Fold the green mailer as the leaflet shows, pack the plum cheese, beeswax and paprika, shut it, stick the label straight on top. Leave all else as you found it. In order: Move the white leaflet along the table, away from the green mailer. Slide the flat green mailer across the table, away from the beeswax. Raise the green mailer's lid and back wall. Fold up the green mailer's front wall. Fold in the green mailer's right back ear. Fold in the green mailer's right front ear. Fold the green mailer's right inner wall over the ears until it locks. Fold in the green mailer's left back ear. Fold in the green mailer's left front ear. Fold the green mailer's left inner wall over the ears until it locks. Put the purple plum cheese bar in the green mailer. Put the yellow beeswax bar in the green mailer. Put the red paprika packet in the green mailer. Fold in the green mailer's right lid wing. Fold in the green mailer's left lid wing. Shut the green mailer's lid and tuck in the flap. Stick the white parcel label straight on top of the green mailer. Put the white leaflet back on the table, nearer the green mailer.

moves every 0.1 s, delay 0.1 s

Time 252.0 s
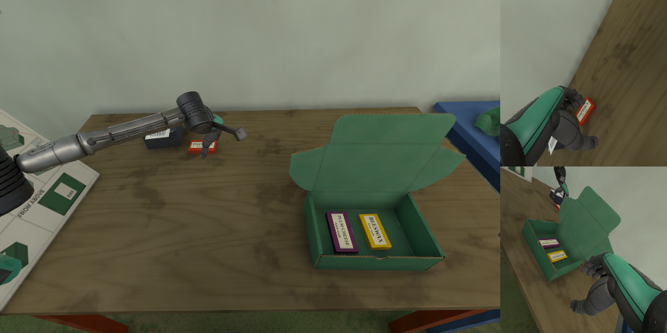C547 R618600285489598518451479585060t515509625i521585625m504584625r488585621l473587609e622527182 L470617379473596509474502403071t515496624i521411625m504410626r488409622l473408608e409562297 E515542

L477509550502487501500
L477509550502487501500
L483507537502491501500
L493503516501496501500
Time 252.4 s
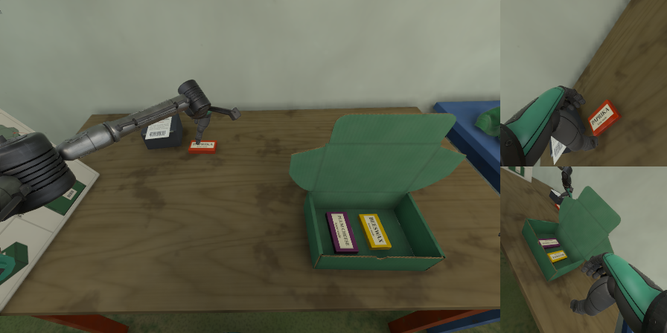C547 R618600285489598518451479585060t515509625i521584625m504584625r488585621l473587609e622527182 L460620399470595504493502400071t515496624i521411625m504410626r488409622l473408608e421564304 E515542

hold
hold
hold
hold
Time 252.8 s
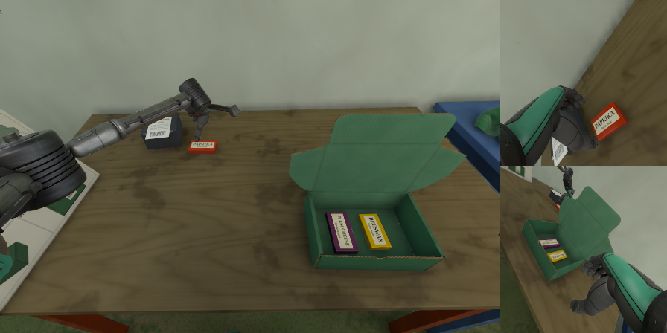C547 R618600285489598518451479585060t515509625i521585625m504584625r488585621l473587609e622527182 L460621401470595505495503400071t515496624i521411625m504410626r488409622l473408608e424564305 E515542

L501515501e505502501
L502529501500499500500e510506500
L502531500
L501525500
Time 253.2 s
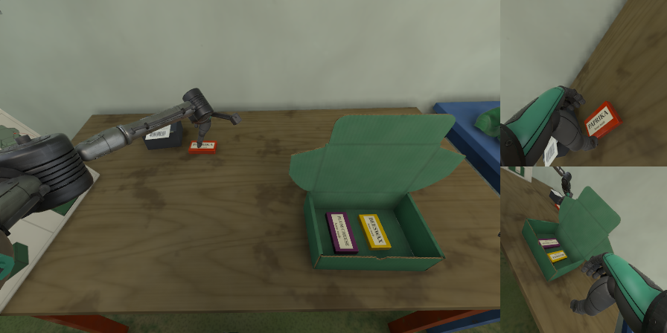C547 R618600285489598518451479585060t515509625i521584625m504584625r488585621l473587609e622527182 L460629401469595504495503400071t515496624i521411625m504410626r488409622l473408608e426566305 E515542

L500520499
L500517499
L500513500
L500509500
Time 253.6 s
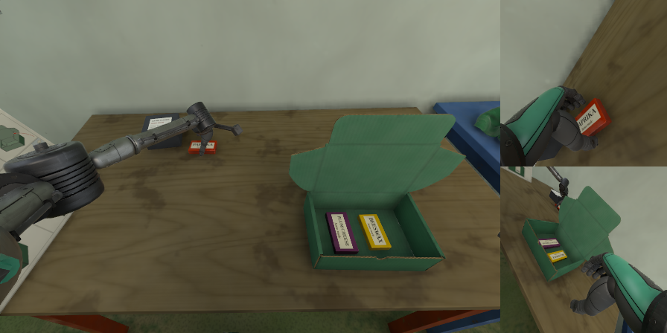C547 R618600285489598518451479585060t515509625i521585625m504584625r488585621l473587609e622527182 L460637401469595504495503400071t515496624i521411625m504410626r488409622l473408608e430569305 E515542

L500505500
hold
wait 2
Lt501492500i500506500m500506500r500505500l500505501
Lt501487500i501511500m500511500r500510500l500511501
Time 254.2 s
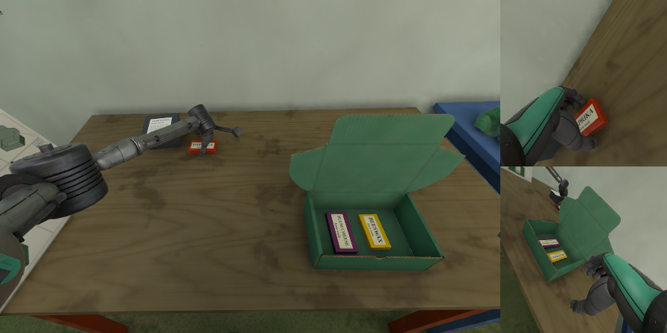C547 R618600285489598518451479585060t515509625i521585625m504584625r488585621l473587609e622527182 L460638402470595504496503400071t514496624i520411625m504410626r488409622l473408608e431570305 E515542

Lt501486500i501512500m500512499r500511500l500512500
Lt502488500i501512500m500511499r500512500l499509500
Lt502497500i500502500m500501500r500505500l499503500
Lt502493500i500504500m500501500r500504500l500502500
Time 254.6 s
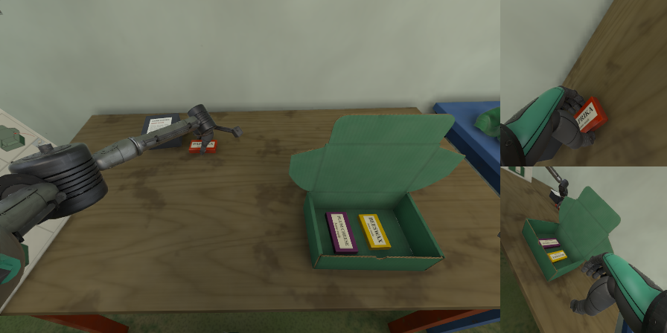C547 R618600285489598518451479585060t515509625i521584625m504584625r488585621l473587609e622527182 L460638402470595505495504400050t514486624i521419625m504422625r488421622l473421609e431570305 E515542

Lt501493500i500504500r500502500l500502500
Lm500502500r500503500
Lt502493500i500505500m500502500r500503500l500502500
Lt502494499m500503499r500503500l500502500
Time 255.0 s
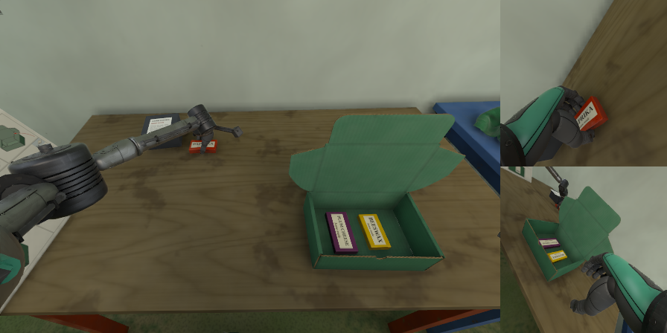C547 R618600285489598518451479585060t515509625i521584625m504584625r488585621l473587609e622527182 L460638402470595505495504400046t514482624i521421625m504423625r488425622l472424609e431570305 E515542

L499504499t502493499i500506500m500503500r500503500l500503500
hold
Lm500503500r500503499l500502500
Lt501495499i500506499
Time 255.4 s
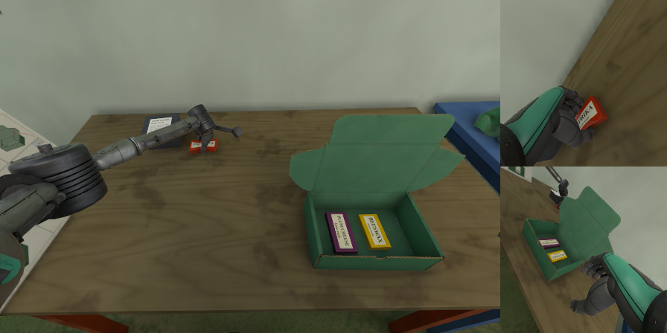C547 R618600285489598518451479585060t515509625i521585625m504584625r488585621l473587609e622527182 L461638402470595505495504400041t515479624i520422626m504425625r488427622l472427609e431570305 E515542

Lt501495499r500503500l500501500
Lr500502500l500501500
Lt501495500m500502500
Ll500501500
L499493499
L499473499t501497500r500502500l500502500
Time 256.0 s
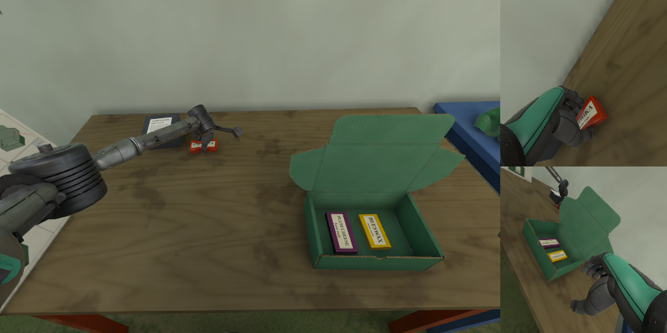C547 R618600285489598518451479585060t515509625i521585625m504584625r488585621l473587609e622527182 L460638402470595505495504400037t515478624i520425625m504427625r488430622l473428609e431570305 E515542

L501461498t500498500m500502500r500503500
L503465494500502500500t500499500l500502500
L507475486500504500500t500499500
L511481477500507500500r500501500e478492494
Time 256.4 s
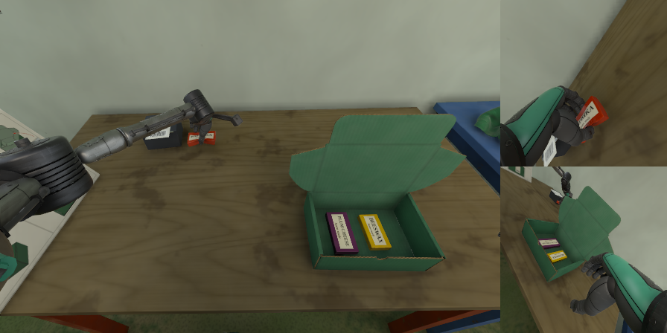C547 R618600285489598518451479585060t515509625i521585625m504584625r488585621l473587609e622527182 L461626400470595505494503400035t515478624i520427625m504428625r487432622l473430609e425566305 E515542

L515484468500510500500t500499500
L519484461499512500500r500501500
L522486455499514500500l500501500
L524487452499515500500t500499500
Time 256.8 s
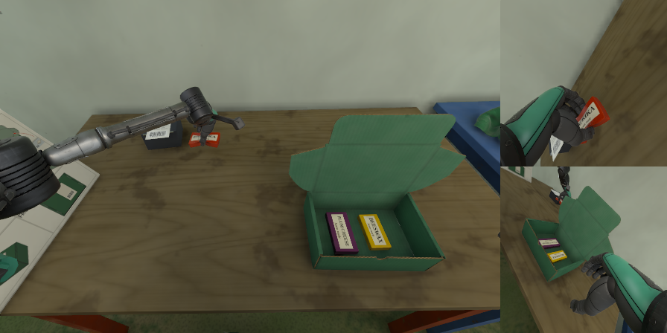C547 R618600285489598518451479585060t515509625i521585625m504584625r488585621l473587609e622527182 L467619388470595509481504402036t515478625i520427625m504429625r487433622l473431609e415563301 E515542

L525489451499515500500
L525490451499515500500
L525492451499516500500
L525493451499517500500e488494492
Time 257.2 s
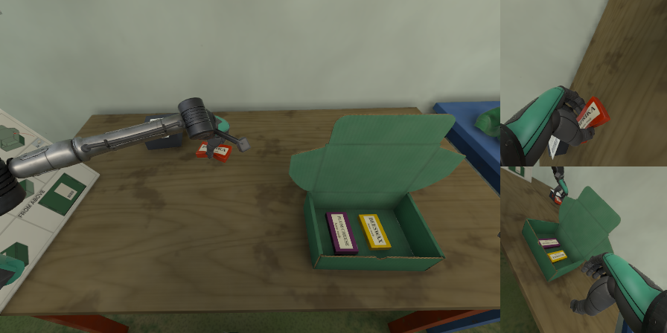C547 R618600285489598518451479585060t515509625i521585625m504584625r488585621l473587609e622527182 L477614368473595516460504408036t515479625i520427625m504429625r488433622l473432609e406562295 E515542

L526493451499517500500e491494495
L526494451499517499500
L526495451499517500500
L526495452499517500500
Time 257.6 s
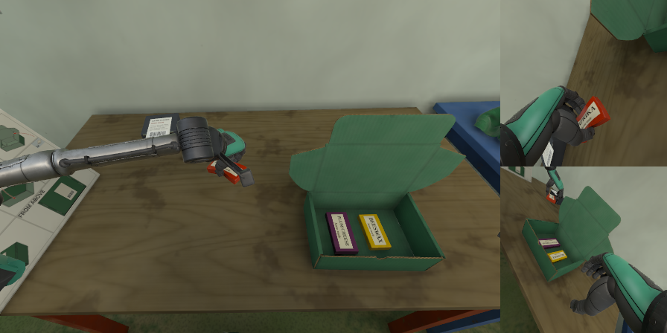C547 R618600285489598518451479585060t515509625i521585625m504584625r488585621l473587609e622527182 L488611347477595522439504421036t515479625i520427625m504429625r488433622l473432609e402560293 E515542

L526496453500517500500
L526497454500518500500
L525498458499518500500
L523498465499517500500
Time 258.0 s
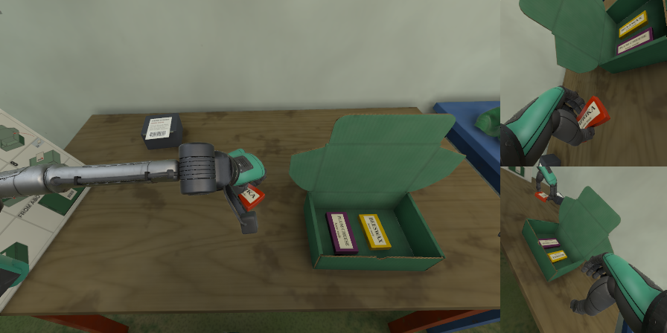C547 R618600285489598518451479585060t515509625i521585625m504584625r488585621l473587609e622527182 L499609327483595527421503439036t515479625i520427625m504429625r488433622l473432609e403562292 E515542

L525499473500516500500e511504508
L530500479500515500500e518506512
L537500486500514500500e527509516
L544501491499514500500e535510519
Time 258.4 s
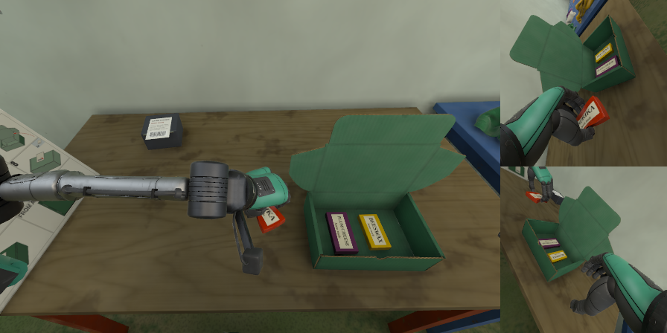C547 R618600285489598518451479585060t515509625i521585625m504584625r488585621l473587609e622527182 L511609315490595531408503460036t515479625i520427625m504429625r488433622l473432609e408565296 E515542

L550501495499515499500
L553502499500514499500
L553502503500513499500
L553502505500513499500
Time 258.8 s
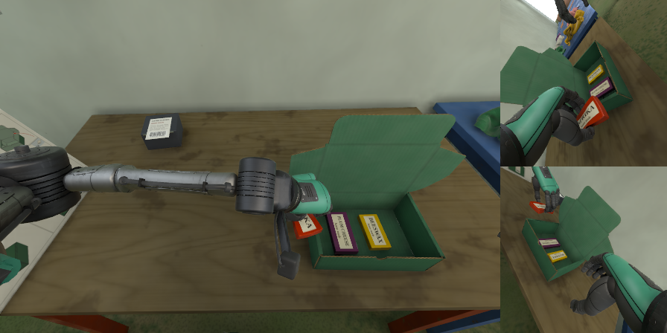C547 R618600285489598518451479585060t515509625i521584625m504584625r488585621l473587609e622527182 L531610312496595531402503480036t515479625i520427625m504429625r488433622l473432609e425569303 E515542

L553502508500513499500
L553504509500513500500
L541503508500510499500e536495506
L520502504
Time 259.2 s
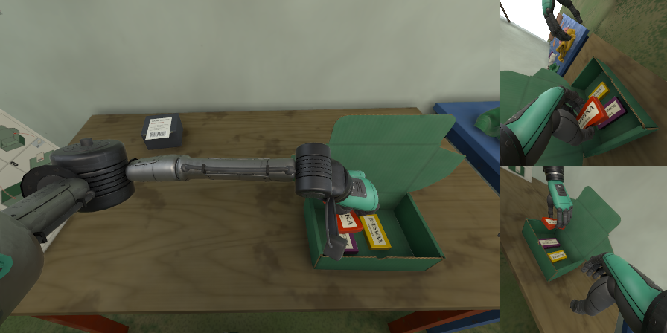C547 R618600285489598518451479585060t515509625i521585625m504584625r488585621l473587609e622527182 L554611315502595531400502499036t515479625i520427625m504429625r488433622l473432609e445570308 E515542

L504500503
hold
hold
hold
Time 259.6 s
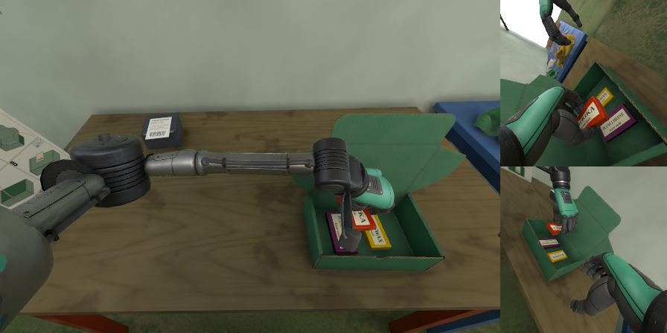C547 R618600285489598518451479585060t515509625i521585625m504584625r488585621l473587609e622527182 L559611316504595531400503503036t515479625i520427625m504429625r488433622l473432609e449568308 E515542

L500512500
L500524499
L500529499
L500526499
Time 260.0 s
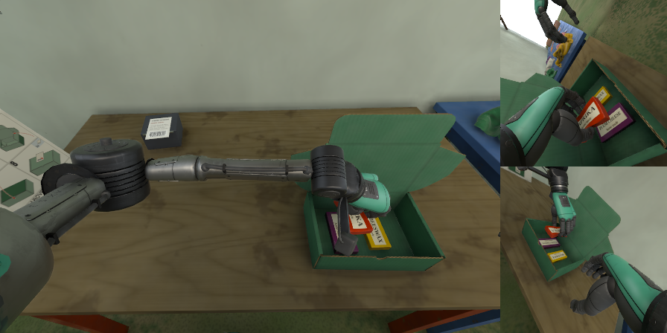C547 R618600285489598518451479585060t515509625i521584625m504584625r488585621l473587609e622527182 L559617316504595531400503503036t515479625i520427625m504429625r488433622l473432609e449571307 E515542

L500522500501500501500
L499520500
L499517500500500500500
L499515500
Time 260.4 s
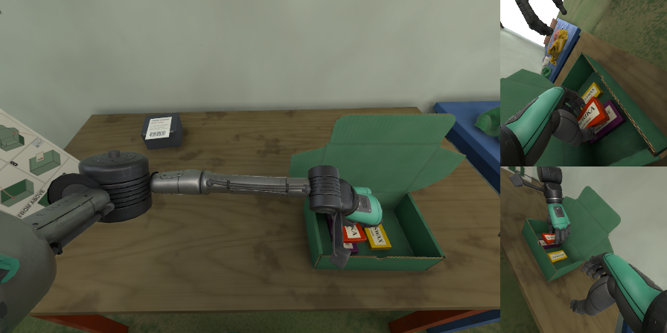C547 R618600285489598518451479585060t515509625i521584625m504584625r488585621l473587609e622527182 L559627316503595531400502503036t515479625i520427625m504429625r488433622l473432609e450575305 E515542

L500513500
L500511500
hold
L500502500
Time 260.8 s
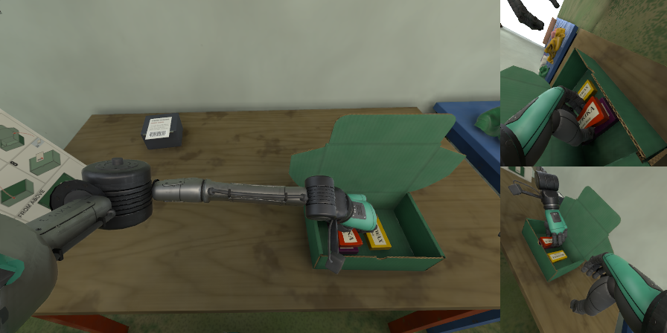C547 R618600285489598518451479585060t515509625i521585625m504584625r488585621l473587609e622527182 L559632316503595531400503503036t515479625i520427625m504429625r488433622l473432609e450577304 E515542

hold
hold
Li501501501
Lt500502500i501498501m500497500r500496500l500495501
Lt500507500i500492500m500491500r500489500l500487501
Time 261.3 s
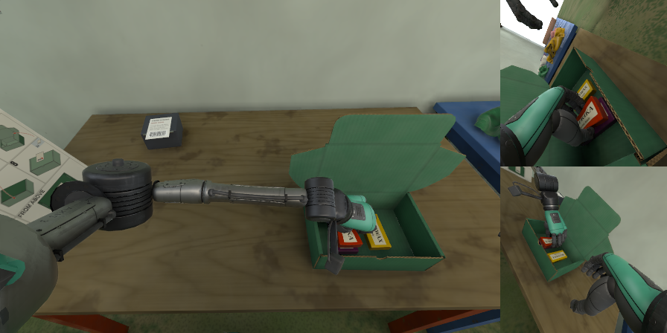C547 R618600285489598518451479585060t515509625i521585625m504584625r488585621l473587609e622527182 L559633316503595531400503503037t515479625i521427626m504429625r488433622l473432609e450577304 E515542

Lt500511500i500489500m500488500r500486500l500484500
Lt500511500m500490500r500488500
Lr500491500l500493499
Lt500502500
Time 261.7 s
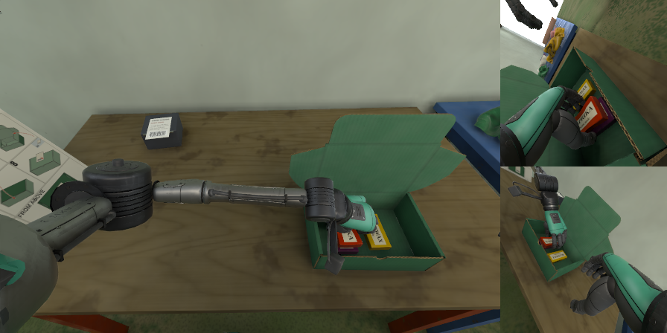C547 R618600285489598518451479585060t515509625i521585625m504584625r488585621l473587609e622527182 L559633316503595531400503503059t515490625i521416626m504416626r487419622l473415610e450577303 E515542

hold
hold
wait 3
L500479500
L500458499500501500500e497481511
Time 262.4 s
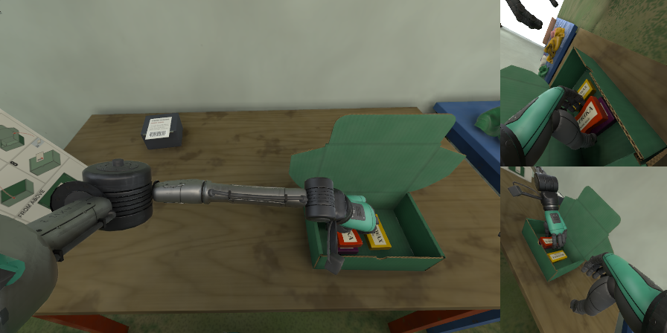C547 R618600285489598518451479585060t515509625i521584625m504584625r488585621l473587609e622527182 L559633316503595531400503503061t515491625i521416626m504415625r487415622l473413609e450577303 E515542

L500448500
L499452500
L499467499499499500500
L498482499499497499500
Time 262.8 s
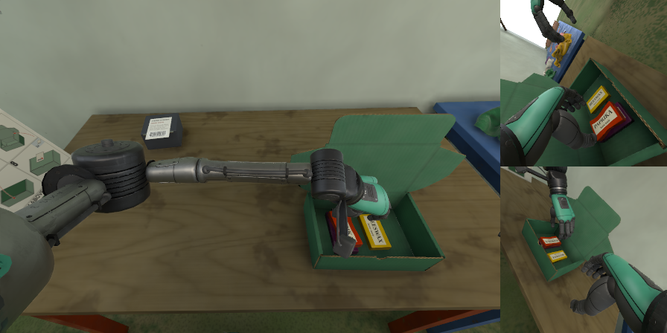C547 R618600285489598518451479585060t515509625i521584625m504584625r488585621l473587609e622527182 L559614316504595531400503504061t515491625i521416626m504415625r487415622l473413609e449570308 E515542

L495490499499494498500
L492493497499490497500
L489495496498486496500
L487495495498483494500
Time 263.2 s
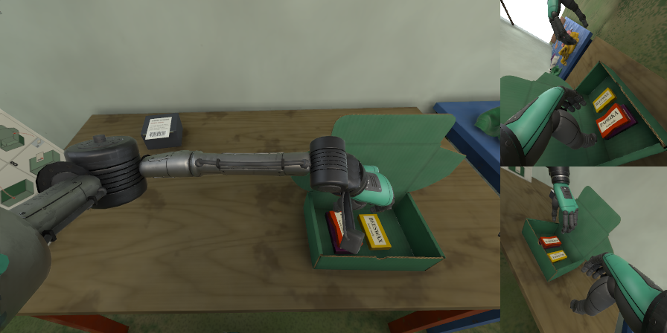C547 R618600285489598518451479585060t515509625i521585625m504584625r488585621l473587609e622527182 L557609315504595530400506495061t515491625i521416626m504415625r487415622l473413609e447569308 E515542

L485495494498480493500
L483496493498477493500
L482497492497475493500e491514490
L481498493497474492500e493514490
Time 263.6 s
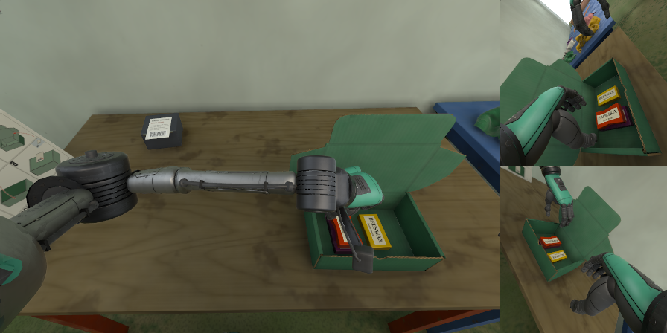C547 R618600285489598518451479585060t515509625i521585625m504584625r488585621l473587609e622527182 L551607312505596528407515467061t515491625i521416626m504415625r487415622l473413609e442575304 E515542

L481499493497474492500e495515489
L480500492497474492500e498517488
L480499492497474492500e500517488
L480500492497473492500e503517487
